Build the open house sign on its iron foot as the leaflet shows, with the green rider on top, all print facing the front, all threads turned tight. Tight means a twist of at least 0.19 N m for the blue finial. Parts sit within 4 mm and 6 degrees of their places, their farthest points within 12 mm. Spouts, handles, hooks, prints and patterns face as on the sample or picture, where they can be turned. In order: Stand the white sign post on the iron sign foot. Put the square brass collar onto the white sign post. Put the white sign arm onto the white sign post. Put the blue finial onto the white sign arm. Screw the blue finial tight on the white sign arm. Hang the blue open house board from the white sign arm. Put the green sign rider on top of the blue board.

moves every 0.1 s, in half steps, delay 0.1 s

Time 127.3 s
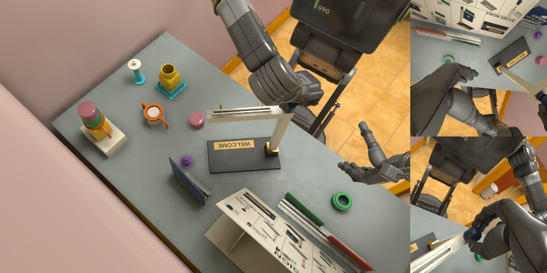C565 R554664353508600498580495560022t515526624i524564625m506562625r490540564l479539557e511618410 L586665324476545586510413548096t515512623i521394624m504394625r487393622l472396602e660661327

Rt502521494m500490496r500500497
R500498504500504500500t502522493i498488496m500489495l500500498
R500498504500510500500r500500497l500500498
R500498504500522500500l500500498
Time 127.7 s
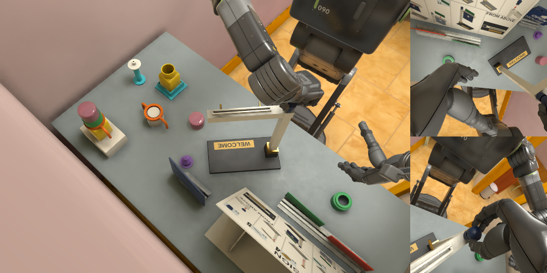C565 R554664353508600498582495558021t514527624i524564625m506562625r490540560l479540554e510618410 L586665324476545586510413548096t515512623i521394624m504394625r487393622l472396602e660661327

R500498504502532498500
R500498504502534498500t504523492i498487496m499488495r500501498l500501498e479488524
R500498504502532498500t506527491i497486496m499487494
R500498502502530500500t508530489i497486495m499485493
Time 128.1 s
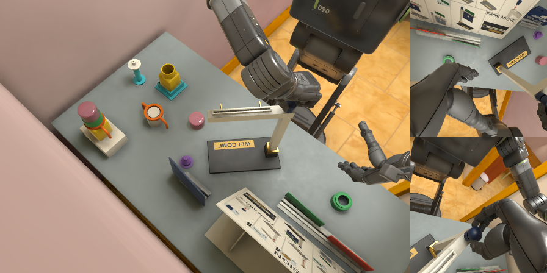C565 R554664354508600498592494539020t510527624i524562625m506562625r490541557l478541552e506616414 L586665324476545586510413548096t515512623i521394624m504394625r487393622l472396602e660660327

R500498502502530500500t510531489i497485495m500484493r499501499l500501499
R500498502500530500500
R498498504500528498500t513531488r500501499
R498498504500522498500
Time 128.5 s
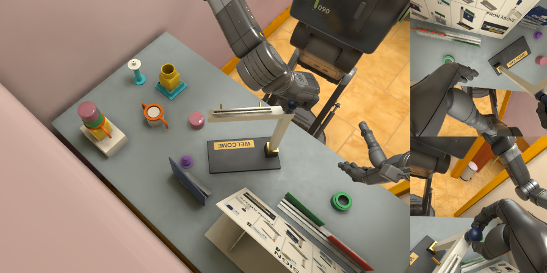C565 R554664353507600498597493521019t507527623i524560625m508563625r490542556l478542551e503615418 L586665324476545586510413548096t515512623i521394624m504394625r487393622l472396602e660660327

R500498504500498500500t516532488i497487495m497483492r500502499
hold
Rt518532488
R500498502
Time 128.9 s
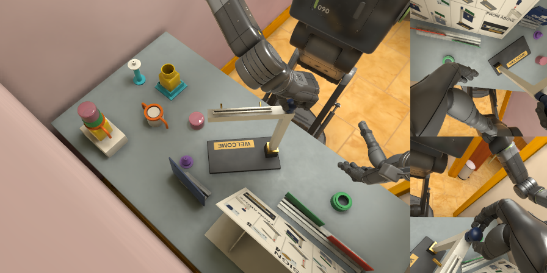C565 R554664354508600498597493523019t507528623i524561625m505563625r490543556l478542551e503615418 L586665324476545586510413548096t515512623i521394624m504394625r487393622l472396602e660660327

Rt519532487
Rt516526491i498489496m500486494
Rt506510498i499496499m500495498
Rt499500500i499500500m500501500
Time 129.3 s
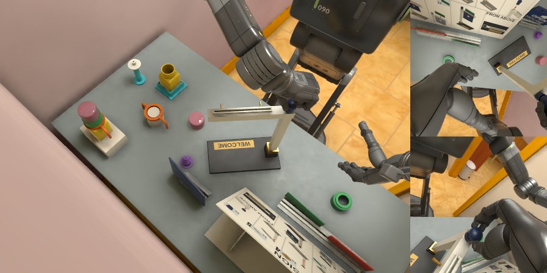C565 R554664354508600498597493523020t508527623i524561625m505563625r490543556l478542551e503615418 L586665324476545586510413548096t515512623i521394624m504394625r487393622l472396602e660660327

Rt500499500i500501500
R500498504498498500500t501498500i500502500m500501500
R500498504498476502500t502498500i500502500m500502500
R500498504496448501500t502496500i500506500m500505500r500499501l500500501
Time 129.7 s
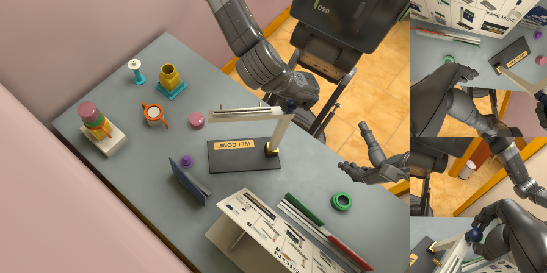C565 R554664354508600498597493524024t507525623i524563625m505565626r490543556l478542551e503615418 L586665324476545586510413548096t515512623i521394624m504394625r487393622l472396602e660660327

R500500502494416501500t505492500i500511500m500510500r500498504l501498503
R502498502492394501500t505492501i500512500m501511500r500499503l501498505
R502498502492394503500t505495501r500499506l500499503e578524435
R501496504494404503500l500500502e574504453
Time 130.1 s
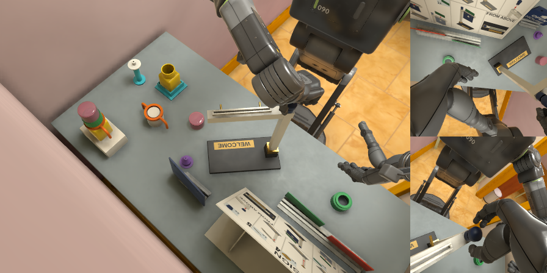C565 R554664353508600497568496573043t512517624i524575625m506576626r490542559l479540555e512618408 L586665324476545586510413548096t515512623i521394624m504394625r487393622l472396602e661660327

R499498506494410503500t502500500r500500502l500500502e580462472
R499498506494408503500r500500502e598422486
R500496504492404503500t501500500r500500502l500500502e597422496
R500496504492396503500
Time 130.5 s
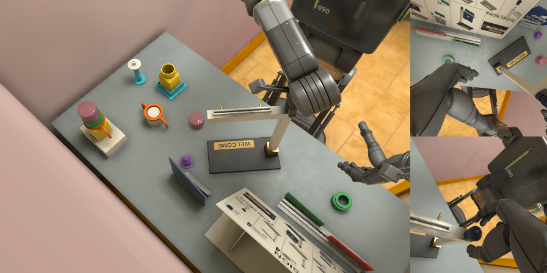C565 R554664354508600498513501599046t514516624i524577625m506577626r490541563l478540557e528612402 L585665324476545586510413548096t515512623i521394624m504394625r487393622l472396602e660660327

R500498504492388501500r500500502l500500502e526476505
R498500504492380501500e487494506
R498500504492378501500r500499501l501500501e461508509
R500498502490380503500l501499501e448514514
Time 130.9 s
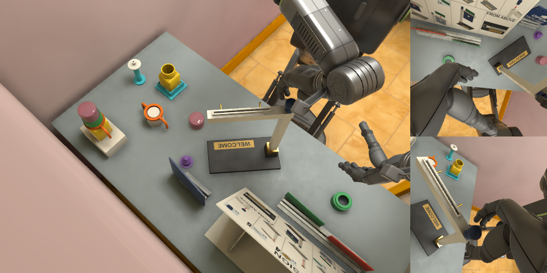C565 R554664354509600499432507573046t515516624i524577625m506577626r490541566l478540559e532606404 L586665324476545586510413548096t515512623i521394624m504394625r487393622l472396602e660660327

R500496502490380503500
R500496502490380503500
R500496502490380503500e448470548
R500498504490380503500
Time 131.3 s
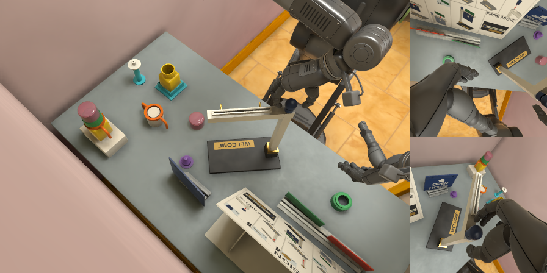C565 R554664353508600499401508510046t515516624i524577625m506578626r490540566l479539560e524605408 L586665324476545586510413548096t515512623i521394624m504394625r487393622l472396602e660661327

R500498504490378503500
R500498504494406501500e433518540
R500498504496452501500
hold
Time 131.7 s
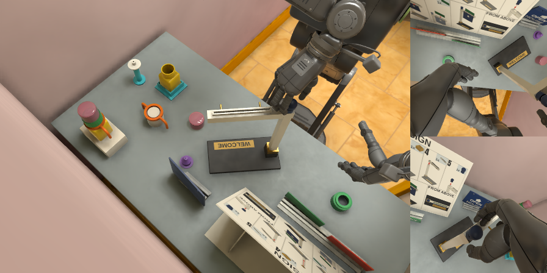C565 R554664354508600499418506443046t515516624i524577625m506578626r490540566l479539560e510604418 L585665324476545586510413548096t515512623i521394624m504394625r487393622l472396602e660661327

R502498502500498500500
hold
R500498504
R497496506t501502500m500499500
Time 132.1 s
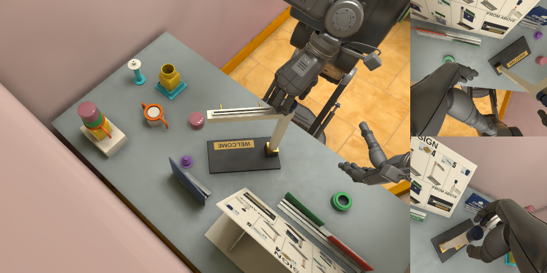C565 R554664353508600499420505441046t515516624i524577625m506578626r490540566l479539560e509605419 L586665324476545586510413548096t515512623i521394624m504394625r487393622l472396602e660661327

R497484506t500501500
R498468504t500501500
R496448503498502500500
R487444510495502495500
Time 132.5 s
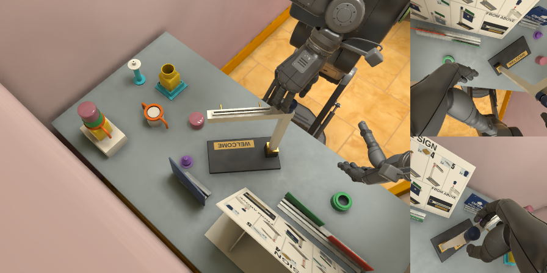C565 R554660354508600499419506441045t515517624i524577625m506577625r490540566l479539560e509604419 L585665324476545586510413548096t515512623i521394624m504394625r487393622l472396602e660661327

R458466533485500490500
R427500553480500483500
R410534561478502483500
R410556557480502483500
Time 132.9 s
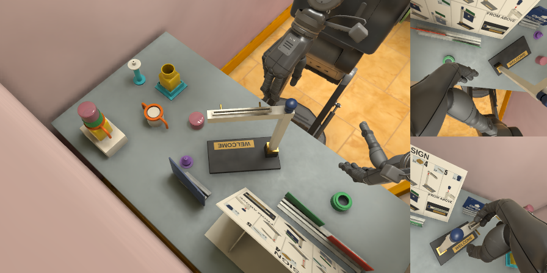C565 R545656359515598489419506441045t515517624i524577625m506577625r490540566l479539560e500603430 L586665324476545586510413548096t515512623i521394624m504394625r487393622l472396602e660661327

R417570550480502485500
R422576545479500487500
R423578539479498487500
R418580530477498487500
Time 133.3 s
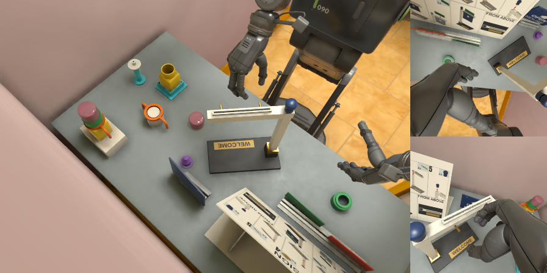C565 R528669368524594475420505441045t515517624i524577625m506577625r490540566l479539560e483617450 L585665324476545586510413548096t515512623i521394624m504394625r487393622l472396602e660661327

R415580516474496485500
R413580499470494484500e482582601
R411578483470492484500e492570578
R413574469471492486500e500558552
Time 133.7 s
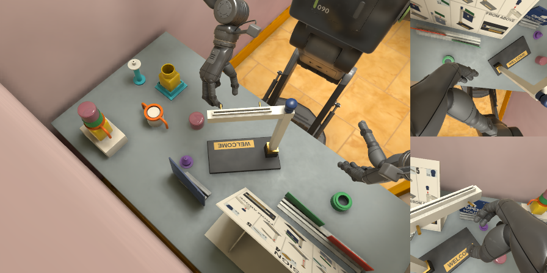C565 R512685369535585460422503437045t515517624i524577625m506577625r490540566l479539560e476635471 L585665324476545586510413548096t515512623i521394624m504394625r487393622l472396602e660661327

R414570461473494487500e501552524
R412566459475496487500e499542506
R410564459479496487500
R410566461483498488500
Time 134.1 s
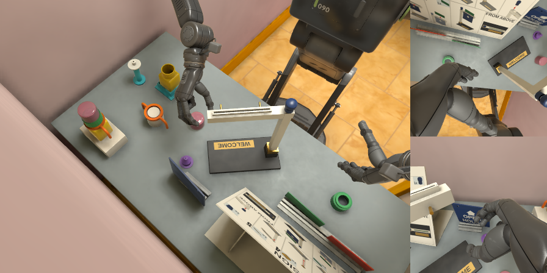C565 R496699362545573449425499434045t515517624i524577625m506577625r490540566l479539560e476645478 L585665324476545586510413548096t515512623i521394624m504394625r487393622l472396602e661660327

R410560463485500488500
R410568465487500488500
R412572463488500486500
R418566460487502488500
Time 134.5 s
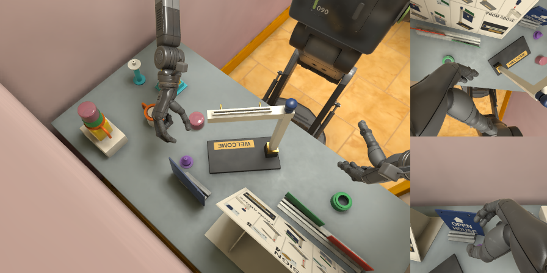C565 R478713354552564443426500433045t515517624i524577625m506577625r490540566l479539560e476649471 L585665324476545586510413548096t515512623i521394624m504394625r487393622l472396602e660661326

R432560461489502489500
R454552466491500491500
R479540471491500491500
R499528478493502493500
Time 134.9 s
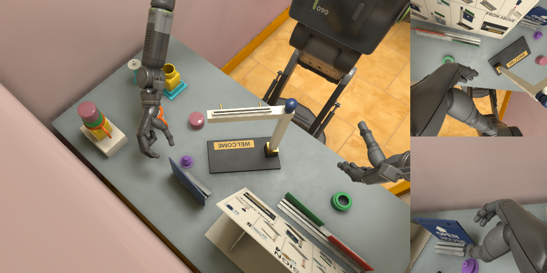C565 R466725346557555439427501432045t515517624i524577625m506577625r490540566l479539560e479653450 L585665324476545586510413548096t515512623i521394624m504394625r487393622l472396602e660661326

R505512489
R502502496
hold
hold
hold
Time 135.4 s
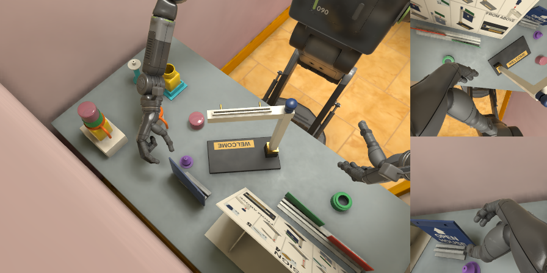C565 R467727344557553437426501433045t515517624i524577625m506577625r490540566l479539560e480656449 L585665324476545586510413548096t515512623i521394624m504394625r487393622l472396602e660661326

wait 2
R504498500
hold
R504498500
hold
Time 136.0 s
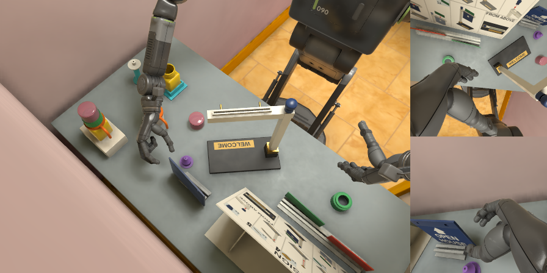C565 R467727344557553437426501433045t515517624i524577625m506577625r490540566l479539560e480656449 L585665324476545586510413548096t515512623i521394624m504394625r487393622l472396602e660661326

hold
R502498500m500499500
R506502497t500503500i499499500m500498500
R513508490t501512498i499494499m500494498r500500498l500500498
R521514480t500502500i500499500m500499500r499500500l500500499
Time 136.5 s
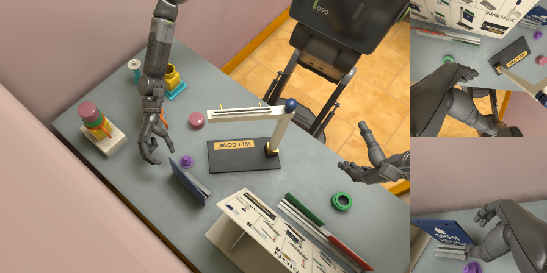C565 R468728344557553437426501433042t515519624i524576625m506575625r490540566l479539560e480656448 L585665324476545586510413548096t515512623i521394624m504394625r487393622l472396602e660661326

R525518473t501510498i500495500m500494499r500500499l500500499
R528522471t500496501i500500501m500501501r500500501l500500501
R530524471
R523518479
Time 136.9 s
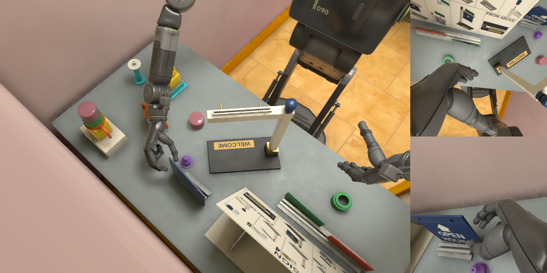C565 R472732338557553438426501433033t516524624i524572625m506572625r490540565l478539559e482660445 L585665324476545586510413548096t515512623i521394624m504394625r487393622l472396602e660661326

R516510488i500501500
hold
R502498500
hold
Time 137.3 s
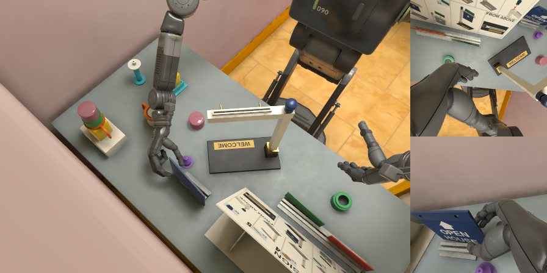C565 R475734336557553437426501433038t515521625i524574626m506573625r490540566l478539559e484664442 L585665324476545586510413548096t515512623i521394624m504394625r487393622l472396602e660661326

hold
Rt500506500i500494500m500495500
hold
Ri500494500m500495500
R502498502t500505500i500494500m500495500
Rt500504500i500494500m500495500
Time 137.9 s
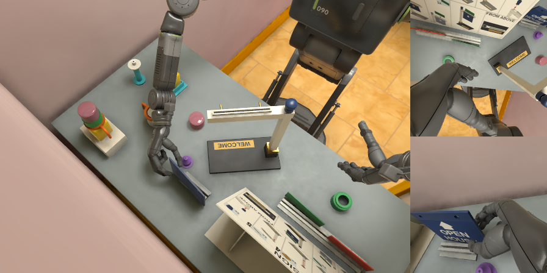C565 R475734336557553437426501433027t515526625i524568626m506568625r490540566l478539559e484663442 L585665324476545586510413548096t515512623i521394624m504394625r487393622l472396602e660661326

Rt500505500i500494500m500495500
Rt500504500i500494500m500495500
Rt499505500i500494500m500495500
Rt499505500i500494500m500495500
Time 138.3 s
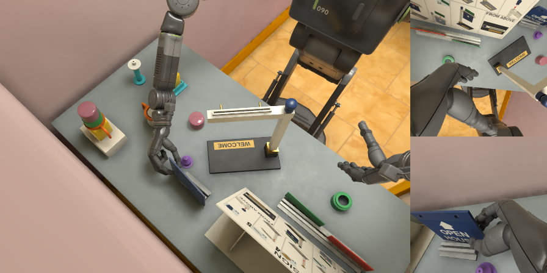C565 R475734336557553437426501433014t516532625i524560626m506561626r490540566l478539559e484664442 L585665324476545586510413548096t515512623i521394624m504394625r487393622l472396602e660661326

Rt500505500i500494500m500495500
Rt500505500i500494500m500494500
Rt500505500m500494500
Rt500501500m500497500
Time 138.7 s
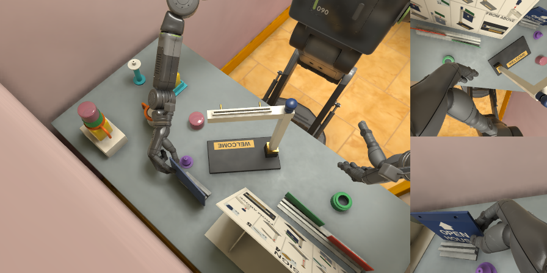C565 R475734336557553437426501433004t515536625i524554626m506556626r490540566l478539559e484664442 L585665324476545586510413548096t515512623i521394624m504394625r487393622l472396602e660661326

Rt501509497i499494498m500497498r500500499l501500499
Rt502517493i498491496m499494496r500500497l501500497
Rt502522491i497489495m499492495
Ri497491496r500500497l501500497
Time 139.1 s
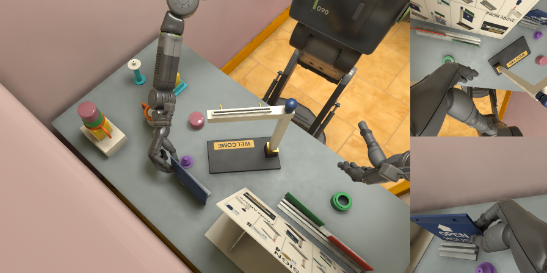C565 R475734336557553437426501433000t514538625i524551626m506554625r490540564l479539558e484664442 L585665324476545586510413548096t515512623i521394624m504394625r487393622l472396602e660661326

R502494502t504520492r500500497l501501497
R502486502
R502474502500498500500r500500497l500500498
R502460502i497490496r500501497l500500498
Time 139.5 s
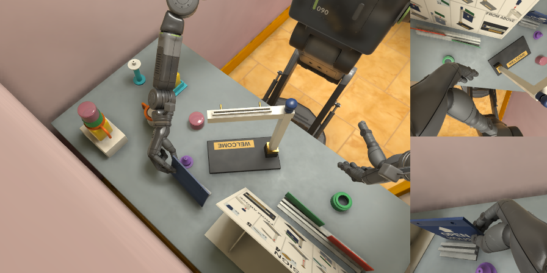C565 R475734336557553438426501433000t514538624i524551626m506554625r490540561l479540555e483663442 L585665324476545586510413548096t515512623i521394624m504394625r487393622l472396602e660661326

R505446505500494500500
R516430514500486498500
R533422526499476494500r499501498l500501499
R553438541497468492500
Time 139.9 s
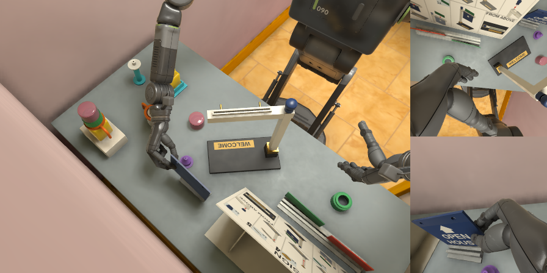C565 R477722337561553441430501428000t515539624i524553626m506554625r490541558l479540553e481651445 L585665324476545586510413548096t515512623i521394624m504394625r487393622l472396602e660661326

R566464550495464491500e491468521
R575490549491464491500i497488495r500501499l500501499e493502521
R571500543487466490500
R566504536483466492500
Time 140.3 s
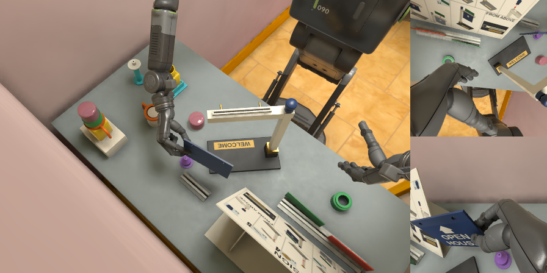C565 R488716345574548453446502416000t515539624i523553626m506554625r490541557l478541552e479647448 L586665324476545586510413548096t515512623i521394624m504394625r487393622l472396602e661660327

R559492529481468492500
R550472534487466494500
R541452543494464497500
R528428552504464500500
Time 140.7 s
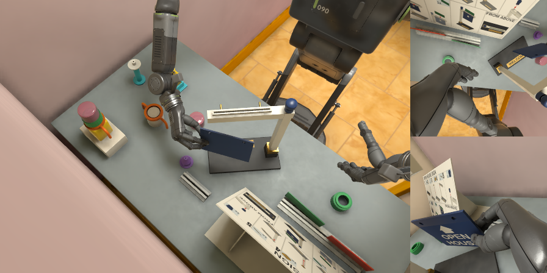C565 R502713353586540469469494405000t515539624i523552626m506554625r490542556l478542551e479647450 L585665324476545586510413548096t515512623i521394624m504394625r487393622l472396602e661661327

R521418557514466504500
R514412550519468506500
R511418540523470507500
R508432519521474507500
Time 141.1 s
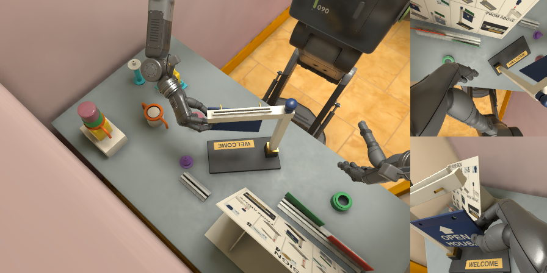C565 R505700363590543489488501401000t515539624i523552626m506554625r490542556l478542551e479634452 L585665324476545586510413548096t515512623i521394624m504394625r487393622l472396602e661660327

R506448501518478504500
R504468484512482503500e514488465
R503482476506488501500e511506463
R502492484502494500500
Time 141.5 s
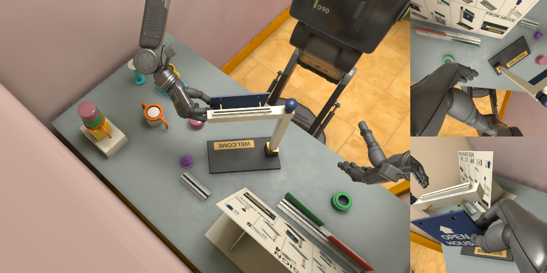C565 R506690365588546509503513401000t515539624i523552626m506554625r490542556l478542551e482624447 L586665324476545586510413548096t515512623i521394624m504394625r487393622l472396602e660661327

hold
hold
Rt502519492r500501500
hold
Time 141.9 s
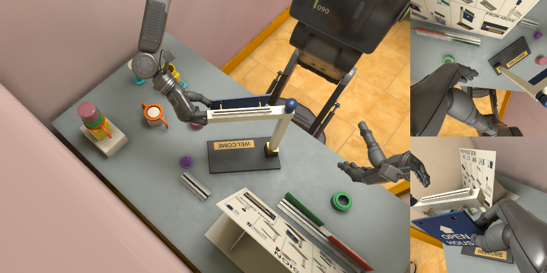C565 R507689363588547512506514401000t515539624i523553626m506554625r490542556l478542551e483625444 L585665324476545586510413548096t515512623i521394624m504394625r487393622l472396602e661661327

R500498500498502498500
R500500498495506495500
R500500498491510491500
R502500500487510490500
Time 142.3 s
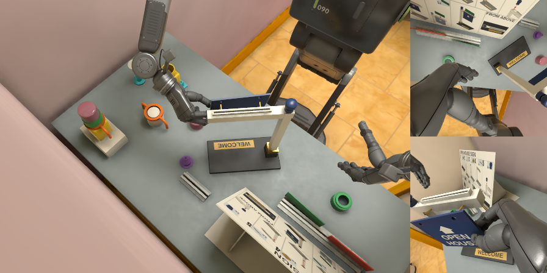C565 R507690362588546509504512401000t514539624i523552626m506554625r490543556l478542551e483626444 L585665324476545586510413548096t515512623i521394624m504394625r487393622l472396602e661661327

R500500502489510491500
R502498502493508493500
hold
hold
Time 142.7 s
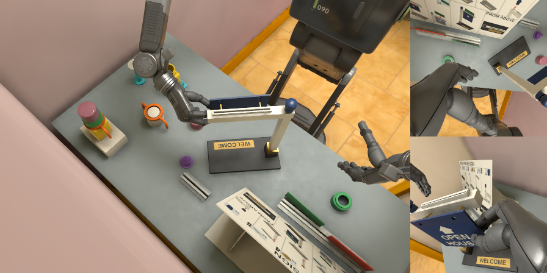C565 R507690362591541501498506400000t514539624i523552626m506554625r490543556l478542551e481629448 L585665324476545586510413548096t515512623i521394624m504394625r487393622l472396602e661661327

R502498502498500500500
R500498502
R500498502
hold
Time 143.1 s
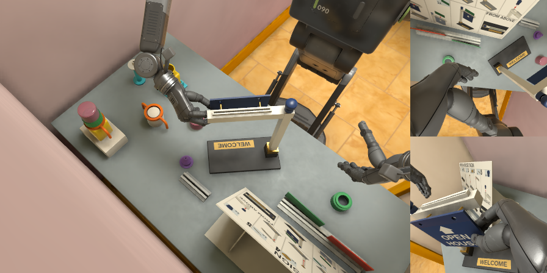C565 R507690362592540500498504400000t514539624i523552626m506554625r490543556l478542551e480630449 L585665324476545586510413548096t515512623i521394624m504394625r487393622l472396602e661661327

R502498500500502500500
R502498498
R503498494
R503498490
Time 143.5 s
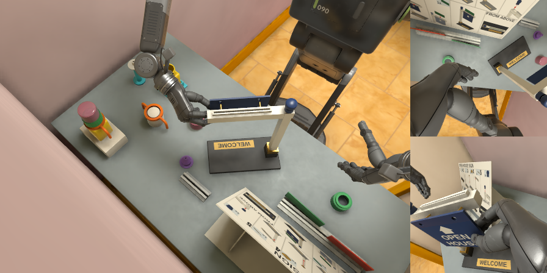C565 R507690361592540499497505400000t514539624i523552626m506554625r490543556l478542551e480630448 L585665324476545586510413548096t515512623i521394624m504394625r487393622l472396602e661661327

R504500486
R502502482
R502504480
R502504482
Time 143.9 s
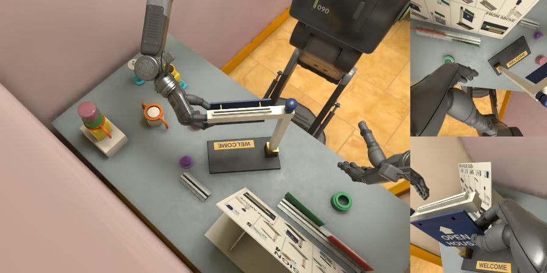C565 R507690358591540499497504400000t514539624i523552626m506554625r490543556l478542551e481631446 L585665324476545586510413548096t515512623i521394624m504394625r487393622l472396602e661661327

R502502486
R501502492
R500500498500502500500
hold
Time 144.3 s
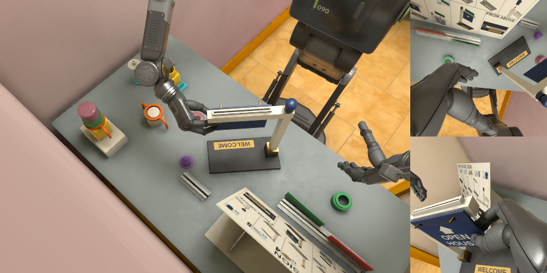C565 R507691355591540499497505400000t514539624i523552626m506554625r490543556l478542551e482632443 L585665324476545586510413548096t515512623i521394624m504394625r487393622l472396602e661661327

hold
hold
hold
Rt502518493m500493497
Lr500502500
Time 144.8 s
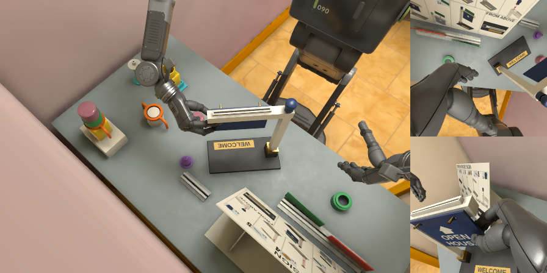C565 R507691355591540498496505400000t514539624i523552626m506554625r490543556l478542551e482632443 L585665324476545586510413548096t515512623i521394624m504394625r487393622l472396602e661661327

Li501500500m501500500r500520501l501508504
Li502500500m502500500r501551487l503537506
Li502500500r502562457l507561486
R502498502 Lr502541448l506553460
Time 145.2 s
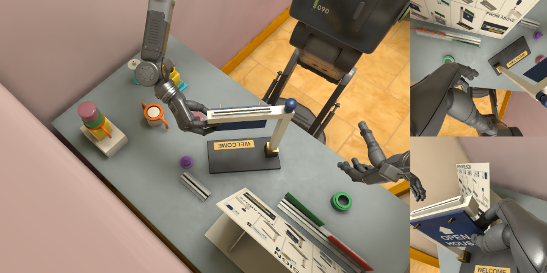C565 R507691355591540498496505400000t514539624i523552626m506554625r490543556l478542551e482632443 L585665324476545586510413548096t515512623i522395624m505394625r488419621l473409608e661661327

Lr502514463l505526456
Lr501501487
hold
Rt502514495i498491496m499494497 L502500502t500498501i500506501m500503500r500500496l500499495
